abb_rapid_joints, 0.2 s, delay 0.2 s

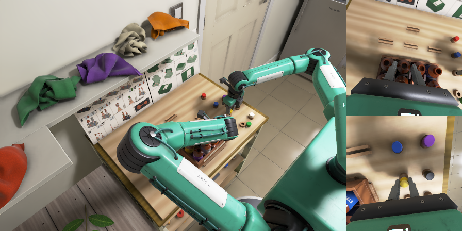R joints 86 51 -93 115 -95 86 -116, 520 -230 56, 0 0 -100, 1 -100 0, 23. L joints 118 17 -119 128 65 -71 118, 497 34 128, 57 0 -82, 1 -100 0, 41. Torso joints 554. Base. Camera 163 466 953, 47 -40 -79, -68 -74 -3
T_ROB_R: MoveAbsJ [86.4,51.3,-93.1,115.0,-95.0,85.8,-116.4], vmax, fine, tool0;
T_ROB_R: g_MoveTo 23.4;
T_ROB_L: MoveAbsJ [118.1,17.1,-118.7,128.4,64.7,-71.1,117.5], vmax, fine, tool0;
T_ROB_L: g_MoveTo 41.1;
Set_torso [554.3];
Set_base [0.0,0.0,0.0];

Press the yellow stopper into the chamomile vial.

T_ROB_R: MoveAbsJ [92.8,47.1,-88.7,114.9,-87.2,92.4,-112.4], vmax, fine, tool0;
T_ROB_R: g_MoveTo 11.6;
T_ROB_L: MoveAbsJ [124.9,31.6,-117.5,132.6,80.9,-68.2,101.0], vmax, fine, tool0;
T_ROB_L: g_MoveTo 80.1;
